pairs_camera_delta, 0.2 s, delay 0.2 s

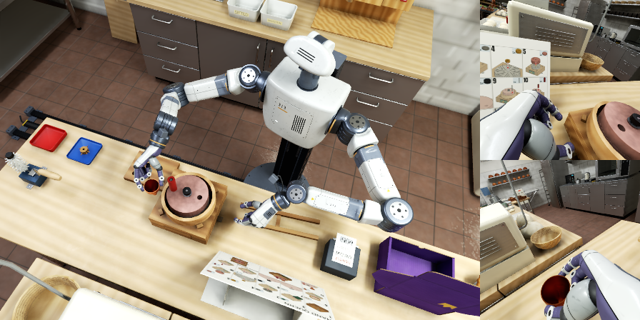R -309 88 1130, 23 96 18, -94 26 -21, 31, tips 16 15 125, 15 78 125, 6 45 63, -10 43 56, -22 42 51. L 0 192 1172, -73 7 68, 39 -78 49, 25, tips 15 -19 124, 15 -74 125, 6 -43 74, -10 -41 66, -21 -39 60. Base. Camera 2134, 4 -52 -85

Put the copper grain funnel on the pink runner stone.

R: position x=+105 y=+5 z=+16 rotation rx=+0.4 ry=-4.5 rz=-7.1 grip=-15 thumb thumb_x=+1 thumb_y=+9 thumb_z=-1 index index_x=+1 index_y=-9 index_z=-1 middle middle_x=+0 middle_y=+0 middle_z=+0 ring ring_x=+0 ring_y=+0 ring_z=+0 little little_x=+0 little_y=+0 little_z=+0 | L: position x=+0 y=+0 z=+0 grip=+1 thumb thumb_x=+0 thumb_y=+0 thumb_z=+0 index index_x=+0 index_y=+0 index_z=+0 middle middle_x=+0 middle_y=+0 middle_z=+0 ring ring_x=+0 ring_y=+0 ring_z=+0 little little_x=+0 little_y=+0 little_z=+0 | base forward=+0 left=+0 turn_left=+0.0
